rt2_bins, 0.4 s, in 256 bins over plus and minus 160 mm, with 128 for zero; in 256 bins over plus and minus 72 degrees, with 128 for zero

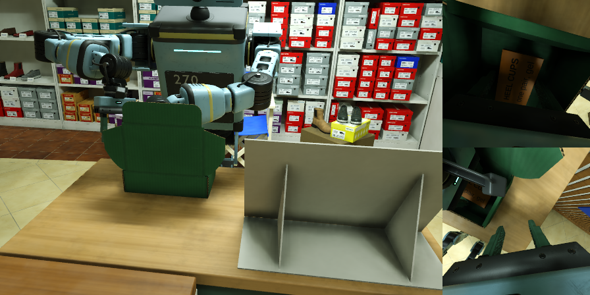R 501 -188 121, 27 0 -96, 67 -71 19, 50. L 528 -42 16, 0 0 -100, -100 2 0, 83. Base. Camera 1448 227 494, -92 -9 -37, -11 99 2

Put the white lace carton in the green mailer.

0 128 128 128 128 128 128 138 125 146 185 128 128 128 115 128 128 128
